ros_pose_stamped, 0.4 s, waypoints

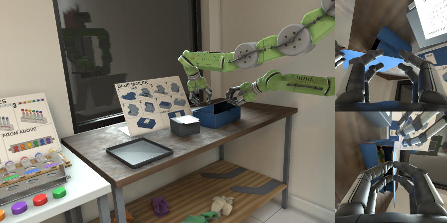R 603 60 158, 90 4 -43, 43 2 90, 0, tips 19 -3 145, 18 11 145, -18 11 146, -18 -3 145. L 708 155 153, 11 -47 -88, 77 60 -22, 33, tips 18 24 146, 18 -25 147, -18 -26 147, -18 25 147. Base. Camera -193 1088 426, 77 -59 -24, -62 -78 -7
right_pose: {position: {x: 0.6027, y: 0.0601, z: 0.1575}, orientation: {x: 0.585, y: 0.611, z: 0.386, w: 0.368}}
right_gripper: {position: 0.0000}
right_thumb: {thumb_x: 0.0186, thumb_y: -0.0031, thumb_z: 0.1451}
right_index: {index_x: 0.0184, index_y: 0.0105, index_z: 0.1445}
right_middle: {middle_x: -0.0184, middle_y: 0.0113, middle_z: 0.1459}
right_ring: {ring_x: -0.0184, ring_y: -0.0026, ring_z: 0.1446}
left_pose: {position: {x: 0.7078, y: 0.1546, z: 0.1530}, orientation: {x: 0.404, y: 0.881, z: -0.195, w: 0.152}}
left_gripper: {position: 0.0331}
left_thumb: {thumb_x: 0.0183, thumb_y: 0.0243, thumb_z: 0.1464}
left_index: {index_x: 0.0184, index_y: -0.0248, index_z: 0.1470}
left_middle: {middle_x: -0.0184, middle_y: -0.0260, middle_z: 0.1467}
left_ring: {ring_x: -0.0184, ring_y: 0.0254, ring_z: 0.1470}
base: {forward: 0.0000, left: 0.0000, turn_left: 0.000}

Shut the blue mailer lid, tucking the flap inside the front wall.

right_pose: {position: {x: 0.5535, y: 0.0592, z: 0.1713}, orientation: {x: 0.593, y: 0.605, z: 0.379, w: 0.372}}
right_thumb: {thumb_x: 0.0186, thumb_y: 0.0114, thumb_z: 0.1377}
right_index: {index_x: 0.0184, index_y: -0.0066, index_z: 0.1365}
right_middle: {middle_x: -0.0184, middle_y: -0.0116, middle_z: 0.1342}
right_ring: {ring_x: -0.0184, ring_y: 0.0166, ring_z: 0.1333}
left_pose: {position: {x: 0.7254, y: 0.1394, z: 0.1487}, orientation: {x: 0.194, y: 0.937, z: -0.240, w: 0.164}}
left_gripper: {position: 0.0180}
left_thumb: {thumb_x: 0.0183, thumb_y: 0.0172, thumb_z: 0.1464}
left_index: {index_x: 0.0184, index_y: -0.0154, index_z: 0.1470}
left_middle: {middle_x: -0.0184, middle_y: -0.0181, middle_z: 0.1467}
left_ring: {ring_x: -0.0184, ring_y: 0.0161, ring_z: 0.1470}
base: {forward: -0.0001, left: -0.0001, turn_left: 0.000}
